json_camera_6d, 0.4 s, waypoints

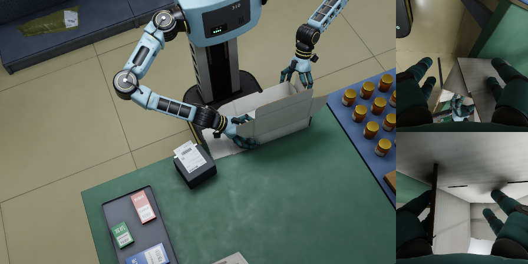R 209 8 1774, 86 27 43, 0 -84 54, 86, tips 18 -50 130, 19 53 129, -19 45 131, -19 -49 131. L 383 -175 1836, -12 84 52, 57 49 -66, 93, tips 19 54 131, 19 -55 131, -19 -55 131, -19 54 131. Base. Camera 2368, -12 -49 -86
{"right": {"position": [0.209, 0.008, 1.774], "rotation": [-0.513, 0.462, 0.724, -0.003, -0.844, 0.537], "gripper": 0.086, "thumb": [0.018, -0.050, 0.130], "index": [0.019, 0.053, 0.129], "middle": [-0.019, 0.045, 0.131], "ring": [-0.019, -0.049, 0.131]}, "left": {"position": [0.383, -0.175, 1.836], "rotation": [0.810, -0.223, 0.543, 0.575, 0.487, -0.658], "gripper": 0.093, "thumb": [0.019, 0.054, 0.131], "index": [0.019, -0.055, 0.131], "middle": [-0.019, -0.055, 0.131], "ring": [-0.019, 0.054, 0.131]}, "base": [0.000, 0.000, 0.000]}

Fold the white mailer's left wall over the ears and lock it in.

{"right": {"position": [0.211, 0.016, 1.784], "rotation": [-0.517, 0.487, 0.704, 0.006, -0.820, 0.572], "gripper": 0.071, "thumb": [0.018, -0.047, 0.132], "index": [0.019, 0.047, 0.131], "middle": [-0.019, 0.044, 0.131], "ring": [-0.019, -0.047, 0.131]}, "left": {"position": [0.394, -0.154, 1.814], "rotation": [0.854, -0.228, 0.468, 0.517, 0.485, -0.706], "gripper": 0.093, "thumb": [0.019, 0.054, 0.131], "index": [0.019, -0.055, 0.131], "middle": [-0.019, -0.055, 0.131], "ring": [-0.019, 0.055, 0.131]}, "base": [0.000, 0.000, 0.000]}
